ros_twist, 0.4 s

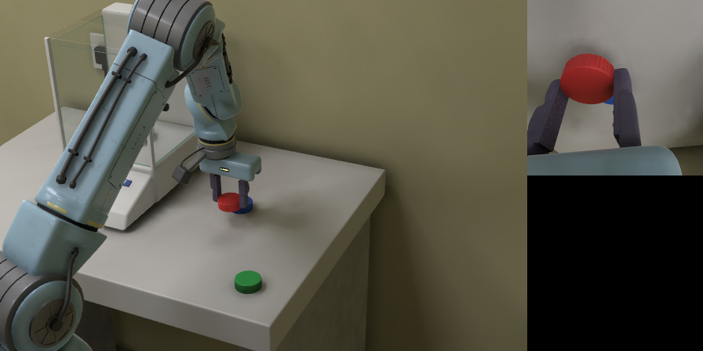R 581 6 855, 2 0 -100, 0 100 0, 42. Camera -611 -677 1652, 78 39 -49, 43 -90 -3

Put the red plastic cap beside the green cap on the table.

twist: {linear: {x: -0.229, y: -0.021, z: -0.001}, angular: {x: 0.00, y: 0.01, z: 0.00}}
gripper: {position: 0.033}
